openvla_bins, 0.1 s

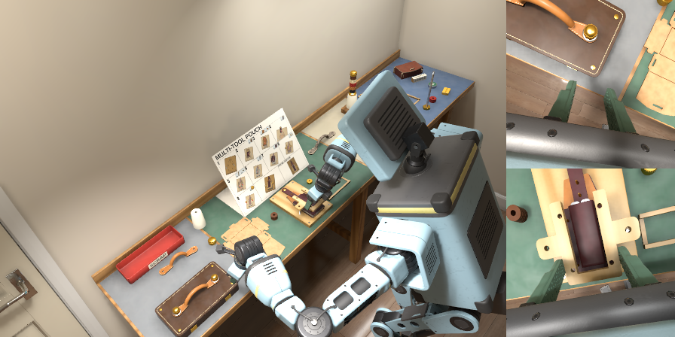R 250 133 1777, -15 54 83, 71 -52 47, 75. L -54 367 1498, -19 57 80, 54 -61 57, 41. Base. Camera 2213, -11 -72 -68

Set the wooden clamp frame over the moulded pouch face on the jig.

128 129 129 128 128 128 151 128 128 128 128 128 128 95 128 128 128
